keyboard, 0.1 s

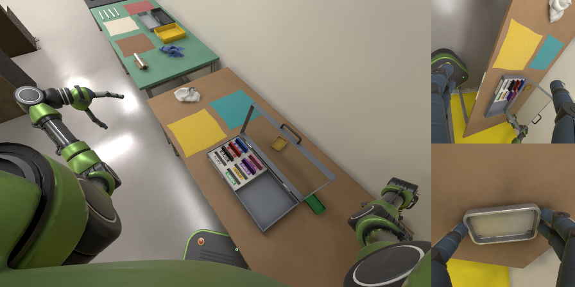R 738 891 127, 23 97 -9, 46 -3 89, 95, tips 0 -57 146, 12 56 147, -12 55 147. L -447 567 519, 50 84 21, 53 -49 69, 126, tips 0 75 145, 12 -74 147, -12 -74 147. Base. Camera 1749, 0 85 53, 100 0 0

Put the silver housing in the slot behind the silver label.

R> r5 w1 x15
